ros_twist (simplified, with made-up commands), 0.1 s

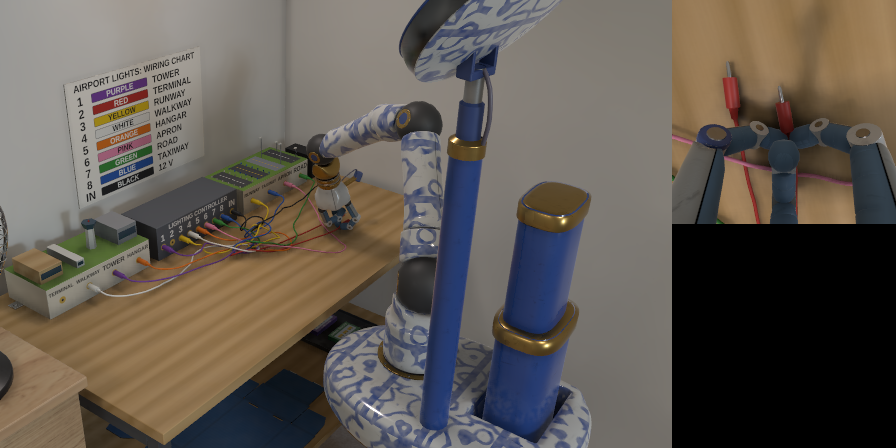R 479 -330 2, -4 -30 -95, -70 69 -19, 10, tips 0 -5 131, 11 8 131, 18 -10 95. Base. Camera -516 1185 960, 49 -74 -46, -82 -57 4

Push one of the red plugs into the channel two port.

twist: {linear: {x: -0.120, y: 0.013, z: 0.011}, angular: {x: 0.02, y: 0.12, z: -0.74}}
gripper: {position: 0.000}
thumb: {thumb_x: 0.000, thumb_y: 0.000, thumb_z: 0.000}
index: {index_x: 0.000, index_y: 0.000, index_z: 0.000}
middle: {middle_x: 0.000, middle_y: 0.000, middle_z: 0.000}
cmd_vel: {linear: {x: 0.000, y: 0.000}, angular: {z: 0.00}}
